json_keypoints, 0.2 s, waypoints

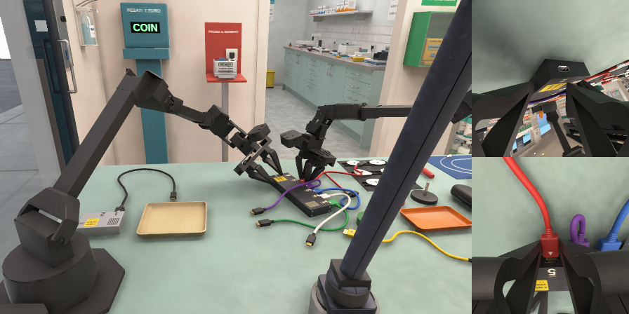R 455 -41 16, -6 22 -97, -93 -38 -3, 19. L 450 41 30, -31 -73 -61, 74 -59 33, 41. Camera -354 178 426, 92 -2 -38, -2 -100 1
{"right": {"points": [462.3, -67.6, 132.9, 473.1, -34.2, 16.5, 437.1, -48.8, 15.5]}, "left": {"points": [487.0, 128.8, 104.0, 472.8, 23.4, 40.5, 427.6, 59.3, 20.4]}}

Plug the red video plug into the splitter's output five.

{"right": {"points": [462.1, -67.5, 134.0, 471.3, -34.6, 17.6, 439.3, -47.6, 16.6]}, "left": {"points": [487.0, 128.8, 103.9, 472.3, 23.8, 40.3, 428.1, 58.9, 20.6]}}
